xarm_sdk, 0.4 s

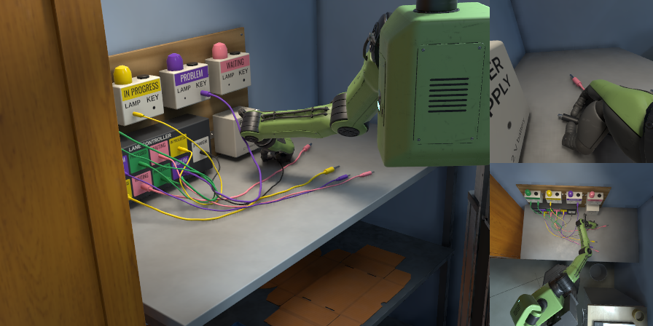R 350 -706 817, 24 -49 -84, -90 -44 0, 3, tips 18 33 106, 18 60 108, 6 43 75, -10 41 66. Base. Camera 254 972 1455, 10 -93 -36, -99 -9 -6
arm.set_servo_cartesian([350.3, -705.6, 817.0, -180.0, -33.2, -64.0])
arm.set_gripper_position(29)
arm.move_thumb(17.6, 33.5, 106.3)
arm.move_index(18.2, 60.0, 108.0)
arm.move_middle(6.0, 43.3, 74.5)
arm.move_ring(-9.7, 40.5, 66.3)
base.move(0.0, 0.0, 0.0)

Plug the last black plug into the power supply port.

arm.set_servo_cartesian([350.2, -705.9, 814.0, -180.0, -33.3, -64.0])
arm.set_gripper_position(3)
arm.move_thumb(17.7, 35.7, 104.9)
arm.move_index(18.7, 54.3, 106.3)
arm.move_middle(6.0, 43.3, 72.5)
arm.move_ring(-9.6, 40.5, 65.4)
